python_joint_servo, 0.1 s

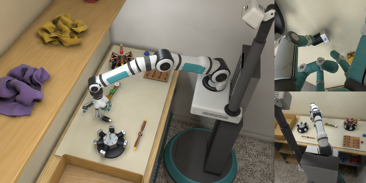R joints -25 63 50 1 72 119, 689 296 91, -11 -3 -99, -8 -100 4, 53, tips 0 -35 147, 112 -36 129, 20 28 147, -21 28 147, 20 7 93. Torso joints 729. Base. Camera 178 1287 1487, 19 -65 -74, -96 -28 0
arm.servo_j([-0.430, 1.106, 0.876, 0.021, 1.265, 2.073])
arm.gripper.move(0.053)
arm.move_thumb(0.000, -0.035, 0.147)
arm.move_index(0.112, -0.036, 0.129)
arm.move_middle(0.020, 0.028, 0.147)
arm.move_ring(-0.021, 0.028, 0.147)
arm.move_little(0.020, 0.007, 0.093)
torso.move(0.729)
base.move(0.000, 0.000, 0.000)

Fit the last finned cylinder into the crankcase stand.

arm.servo_j([-0.431, 1.118, 0.878, 0.020, 1.252, 2.143])
arm.move_middle(0.020, 0.028, 0.146)
arm.move_ring(-0.020, 0.028, 0.146)
arm.move_little(0.019, 0.007, 0.093)
